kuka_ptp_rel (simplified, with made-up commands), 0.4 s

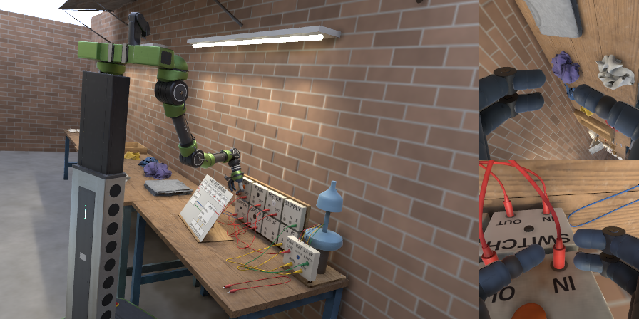R joints 4 24 71 -32 -94 -73, 637 -304 196, 22 10 -97, 32 93 16, 24, tips 0 -21 129, 12 21 130, -12 20 130. L joints 59 -4 140 1 -104 -91, 362 505 418, 75 -1 -66, -47 69 -55, 24, tips 0 21 130, 12 -20 131, -12 -20 130. Torso joints 822. Base. Camera -1180 -1411 808, 84 51 -19, 54 -83 13

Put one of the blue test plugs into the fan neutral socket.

R: PTP_REL {A1 -0.76, A2 -9.86, A3 21.70, A4 0.39, A5 0.71, A6 -0.97}
R: GRIP(24.1)
L: GRIP(24.6)
